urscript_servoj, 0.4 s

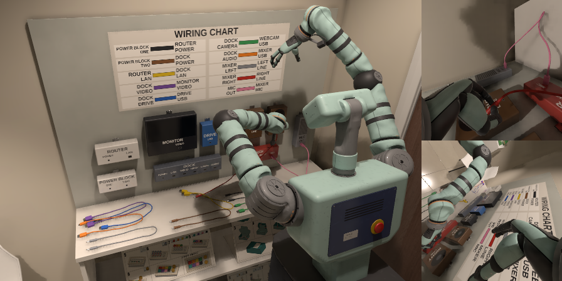R joints 142 43 -69 49 145 -117 -1, 535 -82 606, 44 -29 -85, 27 94 -19, 81, tips 13 -10 103, 18 89 104, 3 90 105. L joints 121 33 -98 92 53 -37 25, 601 -115 274, 83 0 -55, 1 100 1, 0, tips 16 -31 90, 16 -46 91, 6 -38 53. Torso joints 202. Base. Camera -502 631 921, 82 -31 -48, -35 -93 1
servoj([2.4738, 0.7586, -1.1973, 0.8522, 2.5276, -2.0407, -0.0204]) # right
rq_move(0) # right
set_thumb([0.013, -0.010, 0.103]) # right
set_index([0.018, 0.089, 0.104]) # right
set_middle([0.003, 0.090, 0.105]) # right
servoj([2.1059, 0.5832, -1.7176, 1.6040, 0.9250, -0.6386, 0.4301]) # left
rq_move(255) # left
set_thumb([0.016, -0.031, 0.090]) # left
set_index([0.016, -0.046, 0.091]) # left
set_middle([0.006, -0.038, 0.053]) # left
set_torso([0.202])
set_base([0.000, 0.000, 0.0000])

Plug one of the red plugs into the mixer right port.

servoj([2.4798, 0.7532, -1.1975, 0.8426, 2.5292, -2.0450, -0.0207]) # right
servoj([2.1639, 0.3887, -1.7551, 1.4072, 1.1572, -0.5799, 0.3481]) # left
set_thumb([0.016, -0.047, 0.081]) # left
set_index([0.020, -0.030, 0.078]) # left
set_torso([0.201])
set_base([0.000, 0.000, 0.0005])
